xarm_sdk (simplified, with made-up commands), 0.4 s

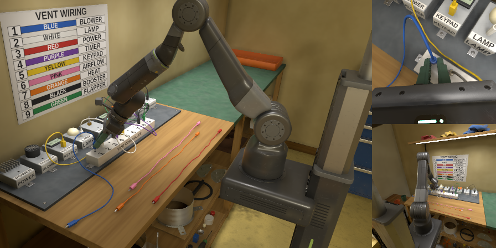R 651 163 86, 46 35 -81, 59 -80 -1, 12. Base. Camera -54 988 695, 35 -83 -43, -90 -42 7
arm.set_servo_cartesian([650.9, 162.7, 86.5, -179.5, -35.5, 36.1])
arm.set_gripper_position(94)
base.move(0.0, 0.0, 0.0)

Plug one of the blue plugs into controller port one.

arm.set_servo_cartesian([651.5, 162.9, 75.7, -178.9, -35.4, 35.8])
arm.set_gripper_position(0)
base.move(0.1, 0.0, 0.0)
